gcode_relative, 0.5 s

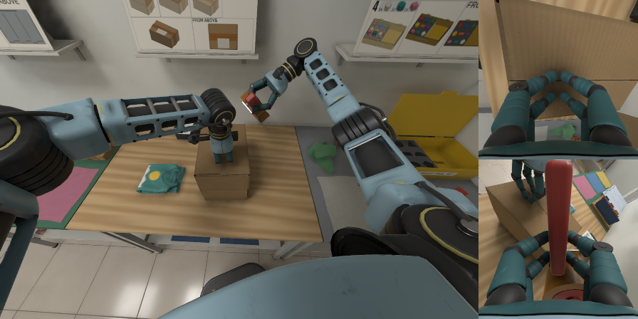R 589 -249 310, -1 79 -61, 80 38 47, 15, tips 19 -16 130, 19 15 131, -19 15 131, -19 -17 131. L 480 -99 210, 20 -5 -98, 96 -20 20, 3, tips 18 10 131, 19 -9 130, -19 -10 131, -19 10 131. Base. Head -20 52. Camera 124 -27 639, 58 -21 -78, -34 -94 0

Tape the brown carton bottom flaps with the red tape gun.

T1 G91 G1 X20.8 Y21.7 Z24.1 A11.3 B5.3 C-7.0 S0.1
T2 G91 G1 X-0.2 Y0.2 Z0.5 A-0.1 B0.1 C1.9 S9.9
T2 M100 (index) 0.0 0.0 0.9
